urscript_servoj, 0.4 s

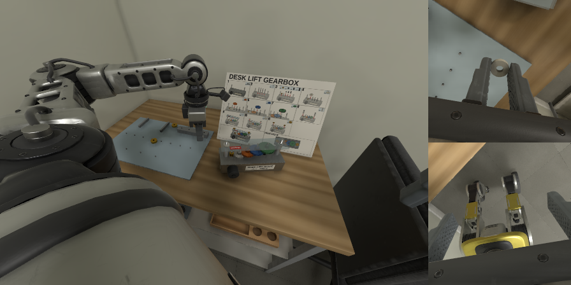R joints 111 34 -71 118 -60 107 -89, 300 -100 324, 0 0 -100, 0 -100 0, 110. L joints 77 86 -74 122 -89 94 -5, 333 363 147, 0 0 -100, -66 -75 0, 21. Torso joints 437. Base. Head 45 43. Camera 99 59 465, 52 52 -68, 71 -71 0
servoj([1.9295, 0.5895, -1.2401, 2.0515, -1.0392, 1.8728, -1.5448]) # right
rq_move(0) # right
servoj([1.3503, 1.4999, -1.2858, 2.1356, -1.5447, 1.6364, -0.0930]) # left
rq_move(205) # left
set_torso([0.437])
set_base([0.000, 0.000, 0.0000])
set_head([0.7864, 0.7492])

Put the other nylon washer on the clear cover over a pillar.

servoj([1.9298, 0.5894, -1.2396, 2.0501, -1.0380, 1.8733, -1.5453]) # right
servoj([1.4601, 1.1504, -1.3360, 1.9556, -1.5583, 1.7113, 0.0730]) # left
rq_move(212) # left
set_base([0.000, 0.000, -0.0002])
set_head([0.7840, 0.7495])
